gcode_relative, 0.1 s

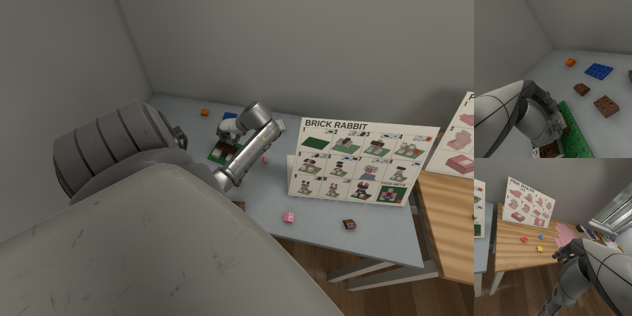R 588 -382 355, 0 0 -100, 100 -2 0, 104, tips 9 -10 133, 25 112 135, 7 113 135, -11 113 131. L 411 560 51, -1 1 -100, 51 -86 -1, 25, tips 15 -30 133, 26 -71 135, 7 -71 135, -11 -46 60. Base. Head 55 55. Camera 96 58 766, 33 47 -82, 82 -57 0

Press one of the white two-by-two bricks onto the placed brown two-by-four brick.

T1 G91 G1 X0.0 Y-0.4 Z-0.1
T2 G91 G1 X-0.1 Y0.7 Z-2.6 A0.0 B0.0 C0.0 S10.3
